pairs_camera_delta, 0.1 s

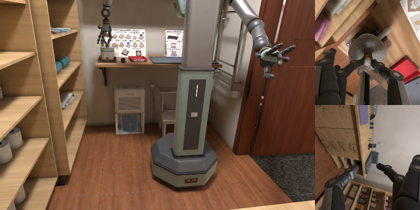R 495 -147 900, -14 62 -77, 14 -76 -63, 44, tips 0 -31 145, 23 102 129, 0 30 147, -23 102 129. L -439 -549 1874, -4 93 37, 59 -27 76, 13, tips 0 16 144, 23 -81 144, 0 -14 146, -23 -78 145. Base. Camera 1220, 4 -93 -37

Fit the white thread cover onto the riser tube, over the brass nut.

R: position x=+0 y=+0 z=+0 rotation rx=+0.0 ry=+0.0 rz=+0.1 grip=+1 thumb thumb_x=+0 thumb_y=-1 thumb_z=+0 index index_x=+0 index_y=+0 index_z=+0 middle middle_x=+0 middle_y=+0 middle_z=-1 ring ring_x=+0 ring_y=-1 ring_z=+1 | L: position x=+0 y=+0 z=+0 grip=-12 thumb thumb_x=+0 thumb_y=+0 thumb_z=-1 index index_x=+0 index_y=+0 index_z=+0 middle middle_x=+0 middle_y=+1 middle_z=+0 ring ring_x=+0 ring_y=+0 ring_z=+0 | base forward=+0 left=+0 turn_left=+0.0
